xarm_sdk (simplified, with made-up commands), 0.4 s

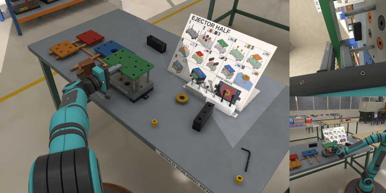R 375 392 139, 96 26 1, 1 0 -100, 12. Base. Camera 25 -404 793, 38 62 -69, 86 -51 1
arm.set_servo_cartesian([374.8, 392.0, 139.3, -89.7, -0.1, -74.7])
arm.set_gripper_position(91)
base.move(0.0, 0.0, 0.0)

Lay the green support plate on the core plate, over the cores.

arm.set_servo_cartesian([374.3, 392.5, 95.3, -88.5, -0.1, -75.1])
arm.set_gripper_position(7)
base.move(0.0, 0.1, 0.0)
